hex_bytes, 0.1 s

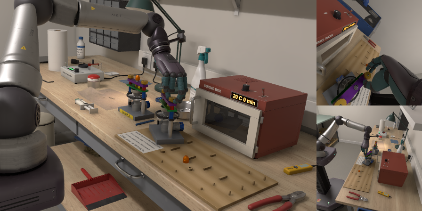R 67 293 997, 0 100 0, 59 0 -81, 30, tips 15 24 124, 24 69 125, 7 69 125, -10 40 66, -22 39 59. Base. Camera 456, 2 31 95, 100 -7 0

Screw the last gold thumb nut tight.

7F97FE7F78057FE59DAF5800800800800800800800800800800800800800800800800800800
